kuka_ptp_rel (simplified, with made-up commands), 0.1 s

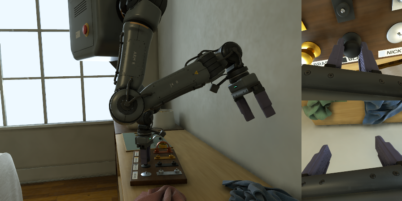R joints -24 5 30 139 -1 -99 0, 285 -480 327, 21 -39 -90, 42 86 -27, 94. L joints 50 14 -116 96 -56 -41 -68, 208 43 55, 0 -1 -100, -82 -57 0, 33. Torso joints 604. Base. Camera -396 -874 448, 57 81 -9, 82 -58 -3

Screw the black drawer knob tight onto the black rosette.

L: PTP_REL {A1 1.75, A2 -1.22, A3 -2.38, A4 0.14, A5 1.08, A6 1.34, A7 -7.68}
L: GRIP(43.9)
